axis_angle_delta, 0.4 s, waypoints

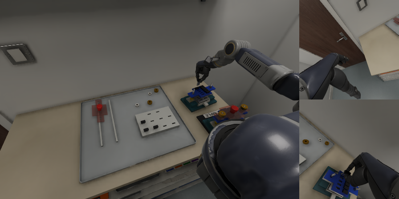R 445 -607 176, 1 1 -100, 99 -17 1, 0, tips 15 35 124, 16 56 126, 6 45 63, -10 42 56, -22 41 51. L 368 450 346, 0 0 -100, -100 0 0, 96, tips 15 12 123, 21 -106 124, 4 -106 125, -13 -107 122, -28 -104 102. Base. Head -34 44. Camera 100 -47 606, 59 -41 -70, -57 -83 0

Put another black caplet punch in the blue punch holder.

right position: 0.0 -2.0 -3.8; rotation: -0.68 -0.03 0.73 0.8; gripper: 0.0; thumb: 0.1 1.1 -0.3; index: 0.2 -1.0 -0.4; middle: 0.0 0.0 0.0; ring: 0.0 0.0 0.0; little: 0.0 0.0 0.0
left position: 0.0 0.0 0.0
base: 0.0 0.0 0.0
